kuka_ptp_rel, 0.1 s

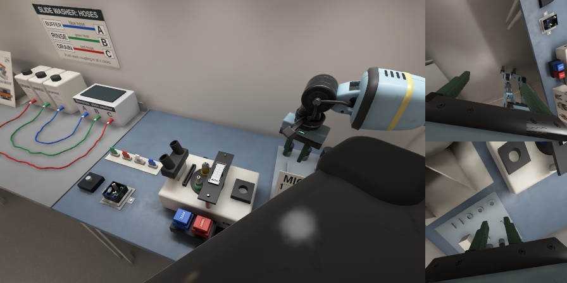R joints 93 93 -91 121 -94 82 -82, 311 -464 210, 0 1 -100, 94 35 0, 33. L joints 113 68 -76 120 108 -109 56, 348 326 406, 0 -1 -100, 0 -100 1, 110. Torso joints 503. Base. Head -32 44. Camera 102 -44 652, 61 -38 -69, -53 -85 0

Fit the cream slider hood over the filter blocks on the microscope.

R: PTP_REL {A1 1.99, A2 2.08, A3 -2.81, A4 -3.15, A5 0.53, A6 -0.81, A7 -3.93}
L: PTP_REL {A1 -0.22, A2 -0.04, A3 -0.15, A4 -0.03, A5 -0.12, A6 0.12, A7 -0.04}
SET_torso({t1 0.9})
